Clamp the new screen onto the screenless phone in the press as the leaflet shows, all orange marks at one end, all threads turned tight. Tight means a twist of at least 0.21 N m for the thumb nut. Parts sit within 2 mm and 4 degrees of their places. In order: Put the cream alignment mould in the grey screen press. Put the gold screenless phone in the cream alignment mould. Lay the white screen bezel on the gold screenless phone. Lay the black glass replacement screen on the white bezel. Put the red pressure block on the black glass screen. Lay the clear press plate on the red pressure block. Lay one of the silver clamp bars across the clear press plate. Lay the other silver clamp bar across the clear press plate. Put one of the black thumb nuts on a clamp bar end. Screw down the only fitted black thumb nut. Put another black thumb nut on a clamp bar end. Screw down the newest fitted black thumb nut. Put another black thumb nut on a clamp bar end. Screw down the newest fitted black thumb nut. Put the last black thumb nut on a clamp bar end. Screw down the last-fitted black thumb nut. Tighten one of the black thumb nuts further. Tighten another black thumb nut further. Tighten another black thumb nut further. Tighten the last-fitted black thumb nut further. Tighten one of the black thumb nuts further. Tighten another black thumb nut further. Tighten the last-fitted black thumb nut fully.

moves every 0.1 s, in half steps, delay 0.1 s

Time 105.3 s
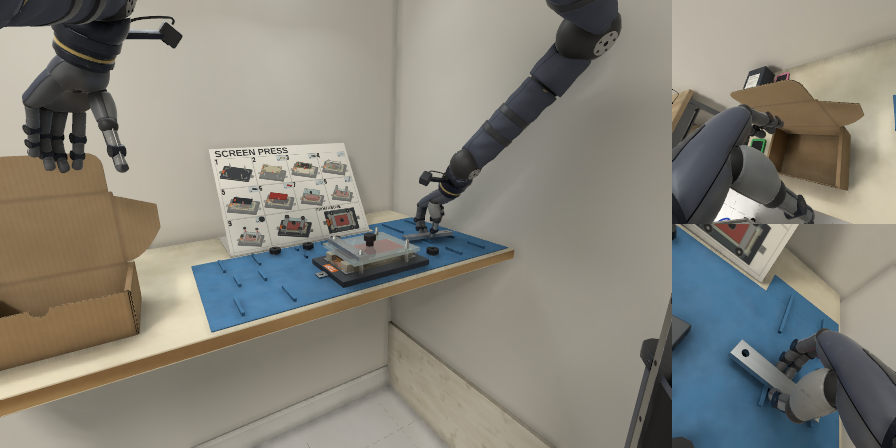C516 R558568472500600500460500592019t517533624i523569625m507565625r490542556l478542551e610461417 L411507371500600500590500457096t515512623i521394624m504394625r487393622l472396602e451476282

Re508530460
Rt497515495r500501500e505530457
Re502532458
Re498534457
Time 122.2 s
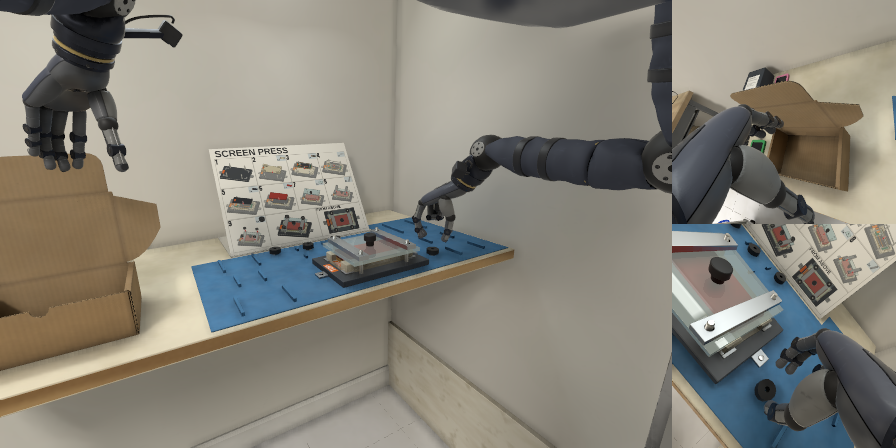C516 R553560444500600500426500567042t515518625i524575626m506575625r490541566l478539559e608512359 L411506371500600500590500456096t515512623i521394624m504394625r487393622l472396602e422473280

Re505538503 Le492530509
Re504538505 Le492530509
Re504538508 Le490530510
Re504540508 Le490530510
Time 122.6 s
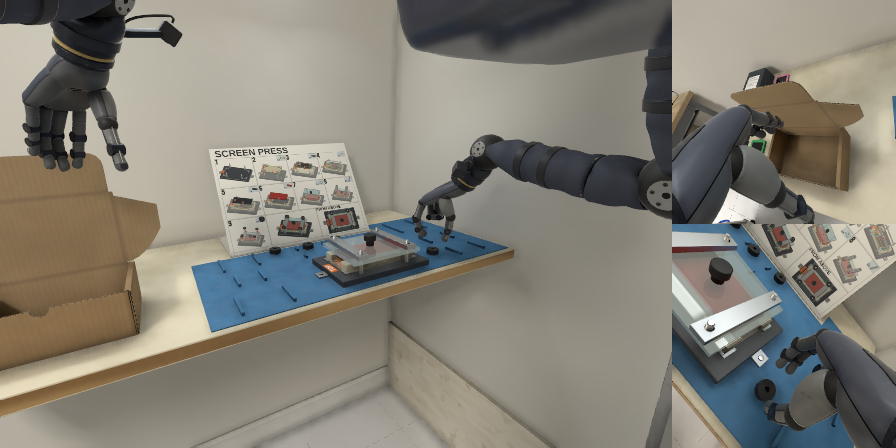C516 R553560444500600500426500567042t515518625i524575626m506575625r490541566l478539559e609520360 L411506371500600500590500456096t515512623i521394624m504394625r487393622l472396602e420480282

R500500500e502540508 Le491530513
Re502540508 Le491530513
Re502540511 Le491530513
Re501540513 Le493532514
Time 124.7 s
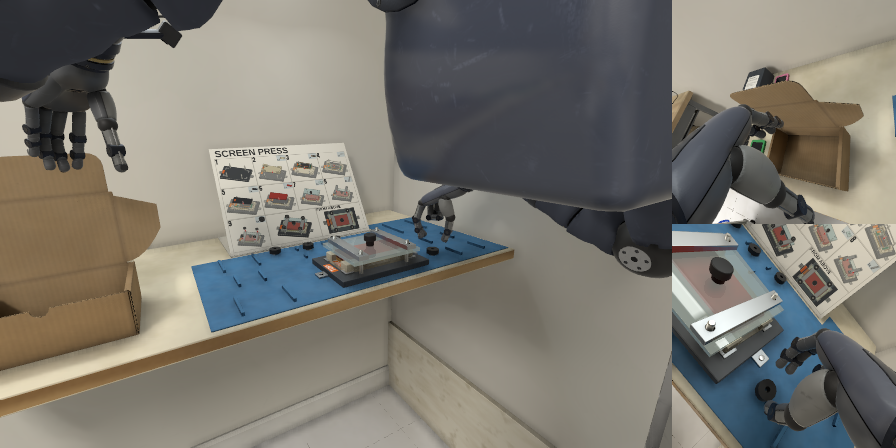C516 R553560444500600500426500567042t515518625i524575626m506575625r490541566l478539559e616541371 L411507371500600500590500456096t515512623i521394624m504394625r487393622l472396602e415498291

Re552472526
Re536480517
L500500500
hold
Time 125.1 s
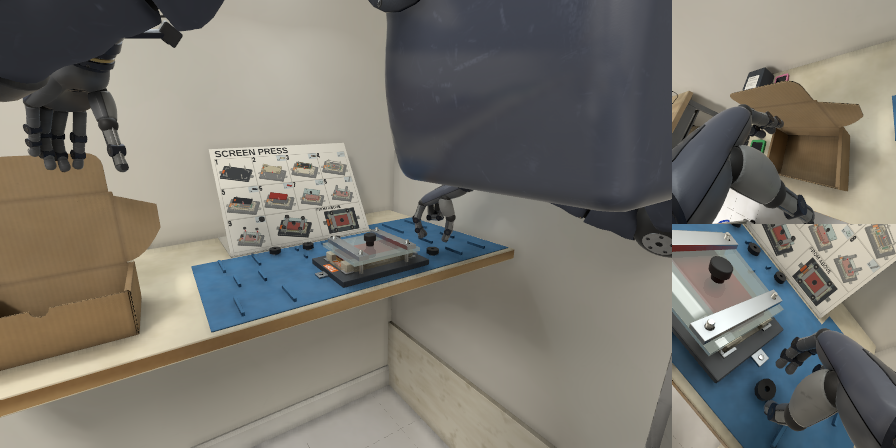C516 R553560444500600500426500567042t515518625i524575626m506575625r490541566l478539559e624536375 L411506371500600500590500456096t515512623i521394624m504394625r487393622l472396602e415498291

hold
R501504498
R501524498
R500542500
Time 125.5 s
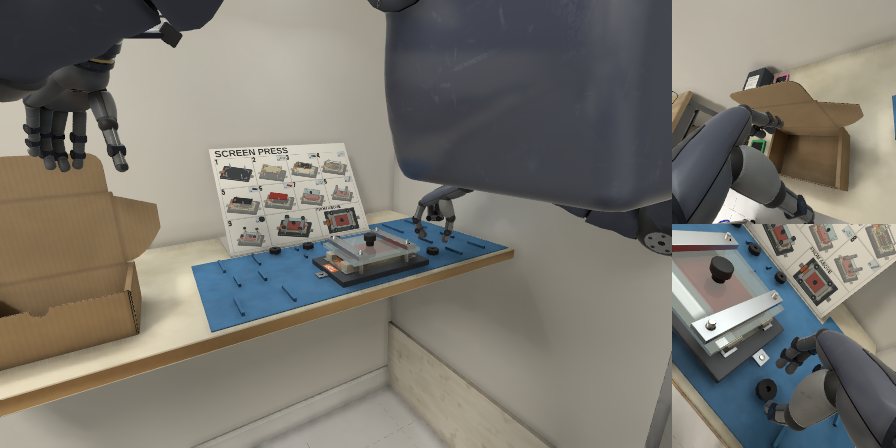C516 R553562444500600500426500567042t515518625i524575626m506575625r490541566l478539559e624537373 L411506371500600500590500456096t515512623i521394624m504394625r487393622l472396602e415498292

R500544500
R500532500
R500518500
hold
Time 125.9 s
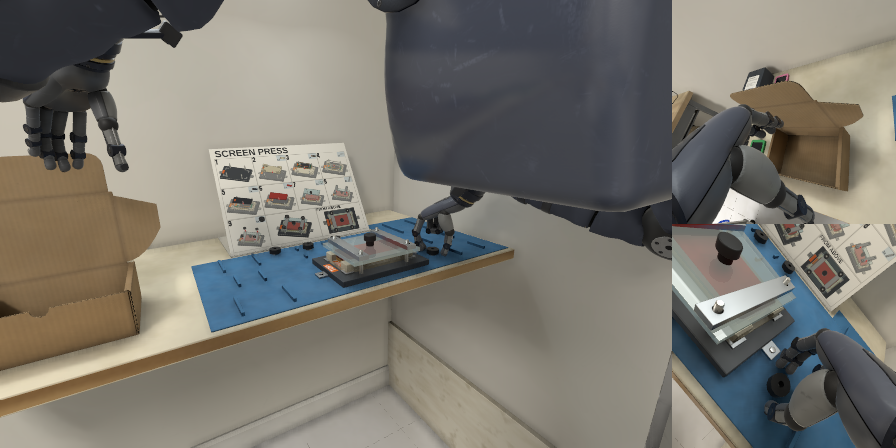C516 R553570444500600500426500567042t515518625i524575626m506575625r490541566l478539559e624537371 L411506371500600500590500456096t515512623i521394624m504394625r487393622l472396602e415498292

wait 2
Rt500506500i500494500m500495500
hold
R502498501t499506500i500494500m500495500
Rt499505500i500494500m500495500
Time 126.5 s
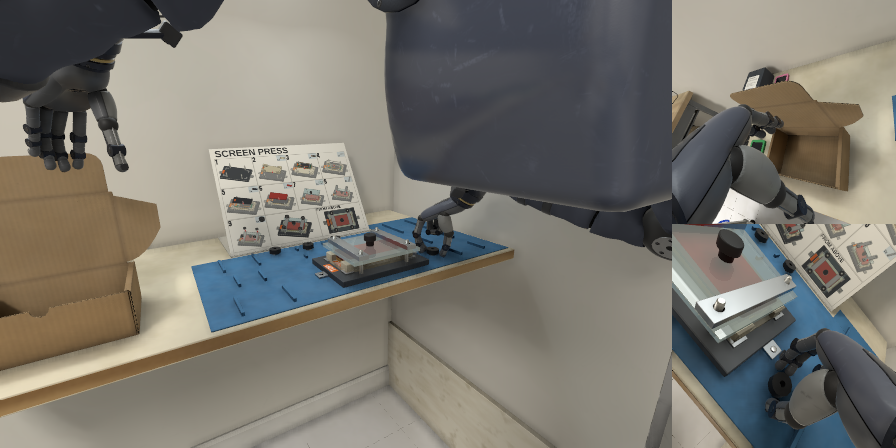C516 R553570444500600500426500567032t516524625i524570626m506571625r490541566l478539559e624537371 L411507371500600500590500456096t515512623i521394624m504394625r487393622l472396602e415498292

Rt500505500i500494500m500495500
Rt500506500i500494500m500495500
Rt500501500i500499500m500495500
Rt500504499i500497499m500499499
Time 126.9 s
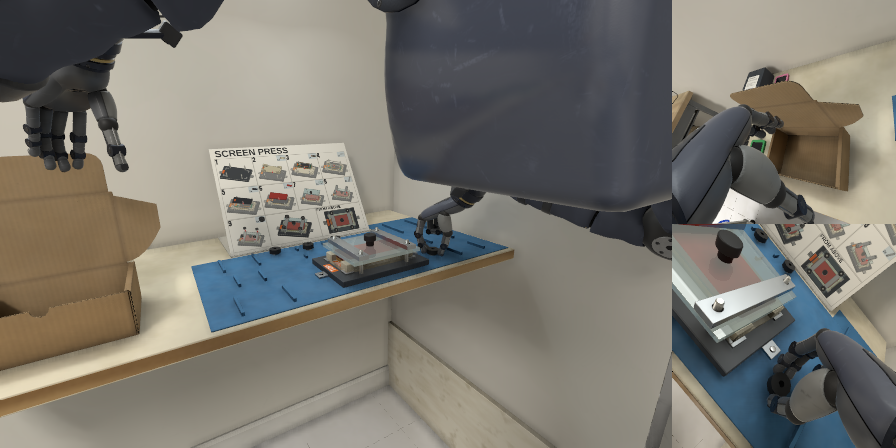C516 R553569444500600500426500567024t515527625i524565626m506566626r490541566l478539559e624537371 L411507371500600500590500456096t515512623i521394624m504394625r487393622l472396602e415498292

Rt501508497i499495498m500497498r500500499l501500499
Rt501511497i499494498r500500497l501500497
hold
Rr500500497l501500497
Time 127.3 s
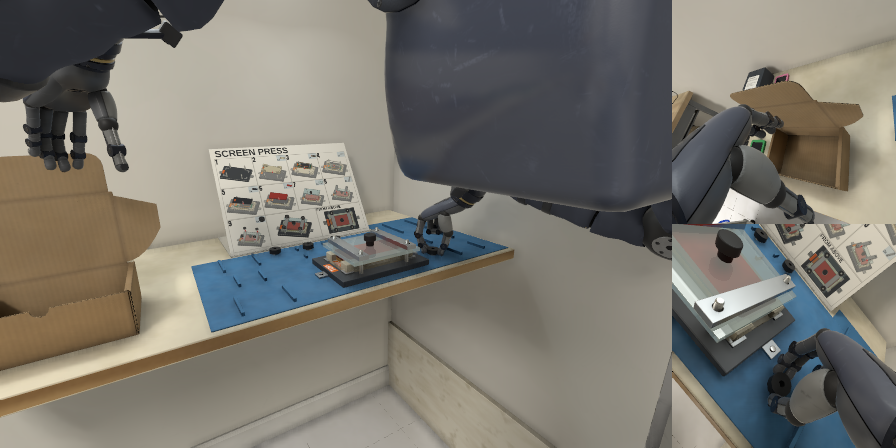C516 R553569444500600500426500567023t515528624i524565625m506566625r490540564l479539557e624537371 L411507371500600500590500456096t515512623i521394624m504394625r487393622l472396602e415498292

Rr500500497l500500498
Rl500500498
Rr500500497l500500498
R498486499
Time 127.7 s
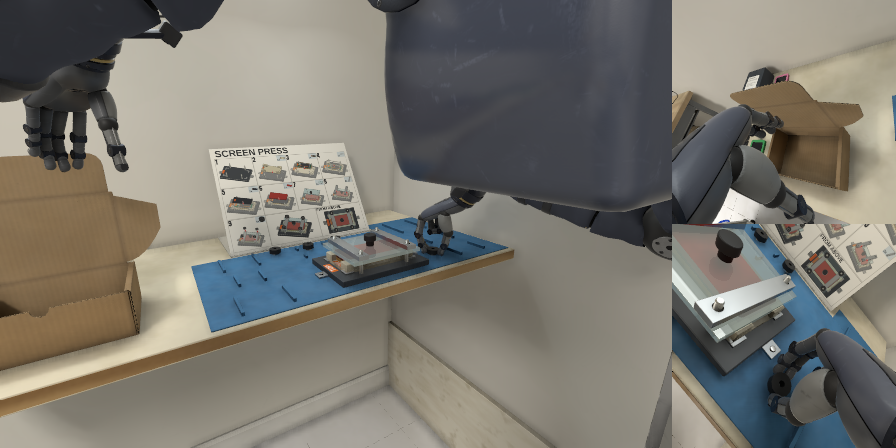C516 R553569444500600500426500567023t515528624i524565625m506566625r490540560l479540554e624537371 L411506371500600500590500456096t515512623i521394624m504394625r487393622l472396602e415498292

R498458499r500501497l500501498
R492434502
R481420507
R462422510r500501499l500501499
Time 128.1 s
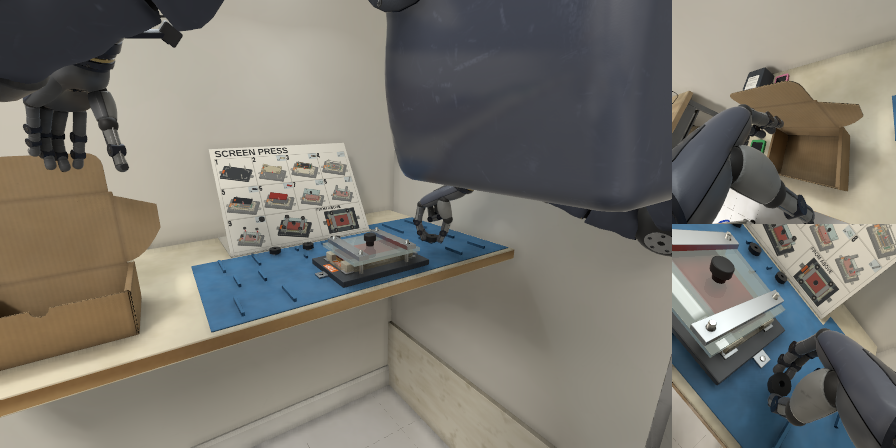C516 R551557445500600501426499567023t515528624i524565625m506566625r490541558l478540553e623536377 L411506371500600500590500456096t515512623i521394624m504394625r487393622l472396602e415498292

R439438514
R420460518
R411482521
R412494520
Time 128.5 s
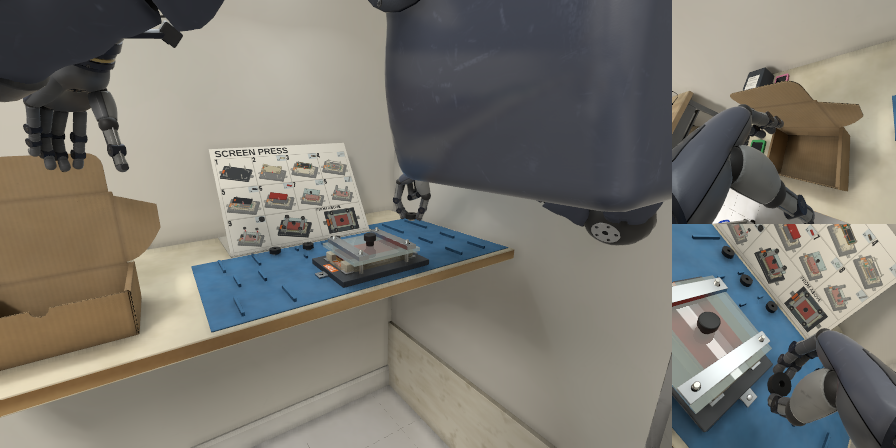C516 R535547448500600500426500567023t515528624i524565625m506566625r490542557l478541552e608536390 L411507371500600500590500456096t515512623i521394624m504394625r487393622l472396602e415498292

R417498519m500496499r500501499
R434498516t501511498i499494499
R457500510t502512497i499493498m500495498l500501499
R479500505t502513497
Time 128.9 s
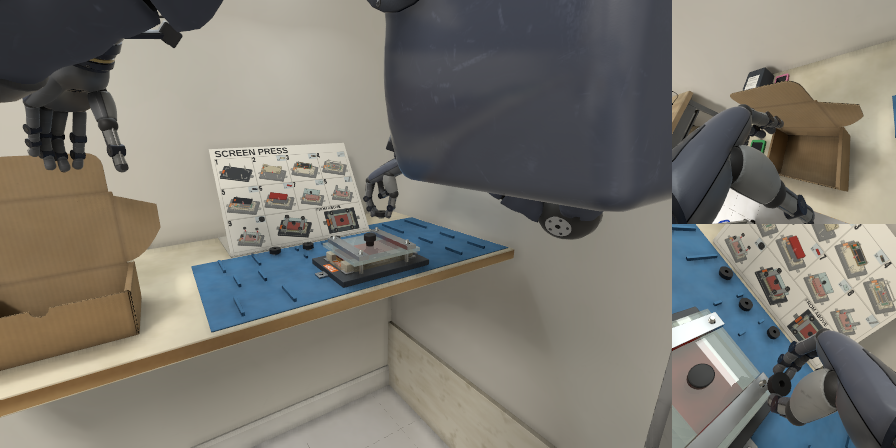C516 R520547452500600500425500567022t515528625i524565626m507566625r490543556l478542551e596536395 L410507371500600500590500456096t515512623i521394624m504394625r487393622l472396602e415498292

hold
R500500500
hold
hold
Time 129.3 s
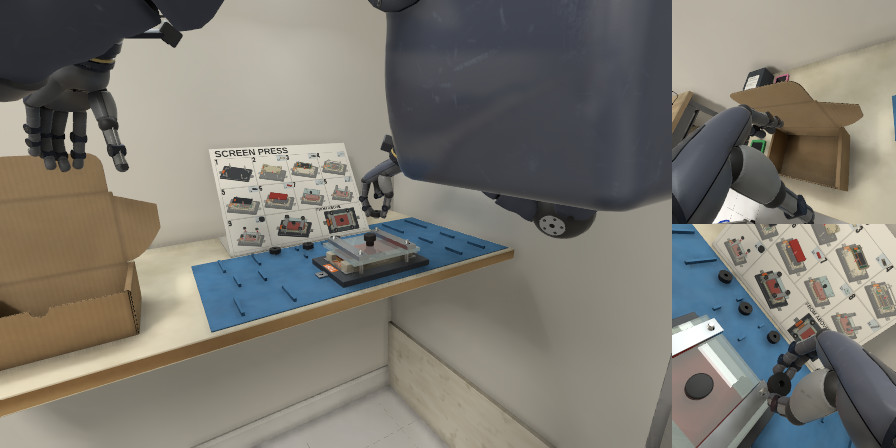C516 R520547452500600500426500567022t515528625i524564625m507565625r490543556l478542551e595536395 L411506371500600500590500456096t515512623i521394624m504394625r487393622l472396602e415498292

R501512498497500501500
R502524497
R501526498
R500522500
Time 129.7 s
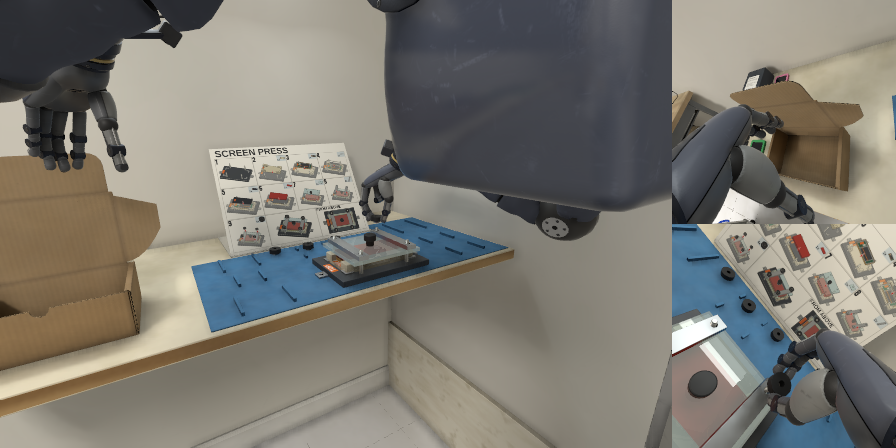C516 R520551452500600499426501567022t515528625i524564625m507565625r490543556l478542551e596537394 L411507371500600500590500456096t515512623i521394624m504394625r487393622l472396602e415498292

R500516500
R501510498
R500506500
R500506500
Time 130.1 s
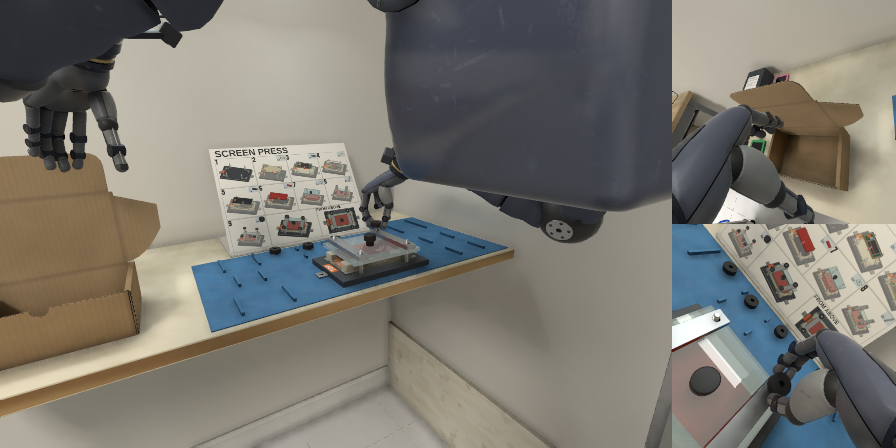C516 R520554452500600499426501567022t515528625i524564625m507565625r490543556l478542551e597537393 L411507371500600500590500456096t515512623i521394624m504394625r487393622l472396602e415498292

hold
hold
R500502500498500499500t500509498i499495499m500497499
Rt500503500i500498500m500499500
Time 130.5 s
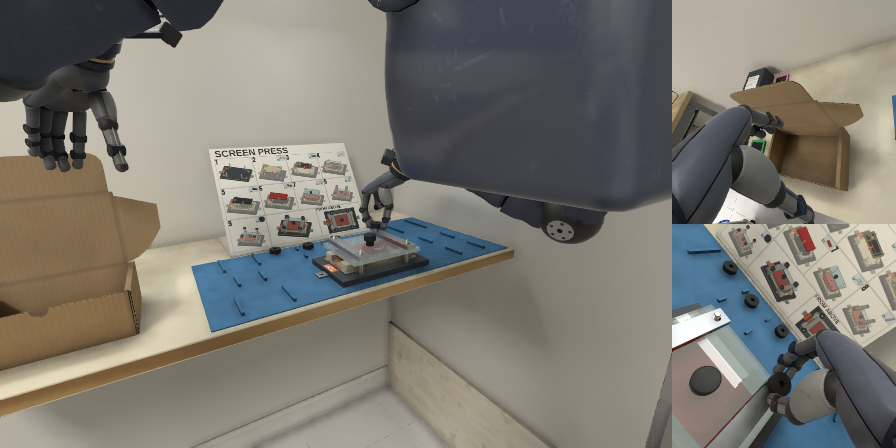C516 R520554452500600499426501567022t515528625i524564625m507566625r490543556l478542551e596537393 L411506371500600500590500456096t515512623i521394624m504394625r487393622l472396602e415498292

Rt500499500i500501500m500501500
Rt500498500i500502500m500502500
Rt500497500i500503500m500503500
Rt500496500i500504500m500504500
Rt500496500i500505500m500504500r500499502l501498502
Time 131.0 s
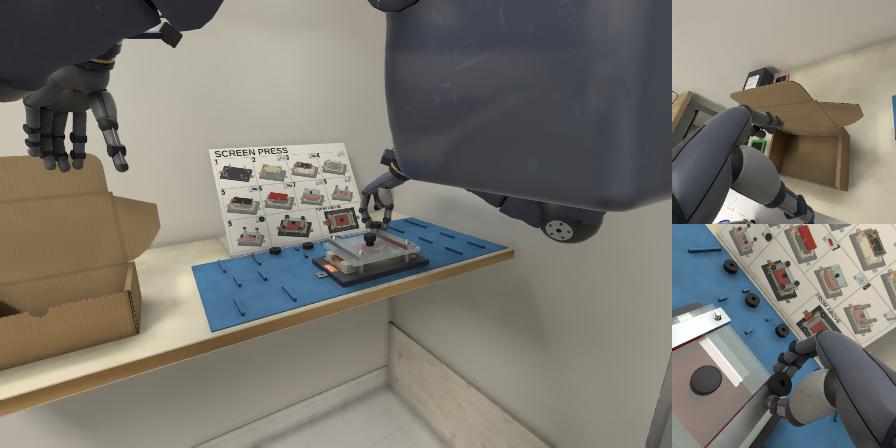C516 R520555451500600498426501567029t515524625i524568626m507569625r490543556l478542551e596537393 L411507371500600500590500456096t515512623i521394624m504394625r487393622l472396602e415498292

Rr500498506l501497504
Ri499502500r500498506l500499504
Rr500499502l500499503
Rr500500502
